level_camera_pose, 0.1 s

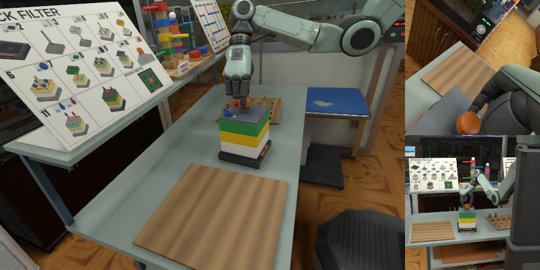R 103 279 672, 4 100 8, -33 9 -94, 18, tips 18 29 148, 21 80 150, 9 53 83, -13 49 74. Base. Camera 494, -6 50 86, 99 12 0
R526570418504600508467509406018t500500500i500500500m500500500r500500500 B500500500

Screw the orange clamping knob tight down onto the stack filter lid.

R526570418505600507436509423003t502512498i501490498m500500496r500501497
